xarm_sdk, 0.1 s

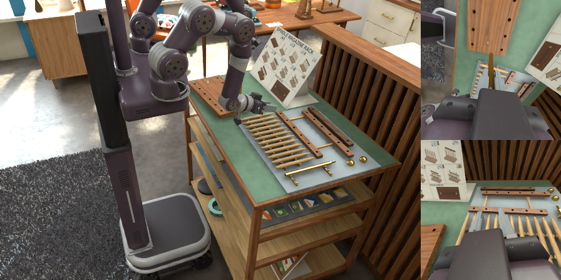R 491 -133 153, 91 12 -39, 17 -98 10, 34. L 448 77 254, 1 0 -100, 99 12 1, 14. Base. Camera -150 -1159 908, 27 74 -62, 94 -35 -1
right.set_servo_cartesian([490.5, -133.1, 153.1, 165.4, -66.3, 23.5])
right.set_gripper_position(305)
left.set_servo_cartesian([447.9, 76.7, 253.5, 179.5, 0.1, 96.9])
left.set_gripper_position(127)
base.move(0.0, 0.0, 0.0)

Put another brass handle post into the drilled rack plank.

right.set_servo_cartesian([493.0, -170.2, 146.2, 166.2, -57.1, 18.8])
left.set_servo_cartesian([428.9, 106.6, 257.2, 179.8, -0.3, 96.9])
left.set_gripper_position(2)
base.move(-0.1, 0.1, 0.0)
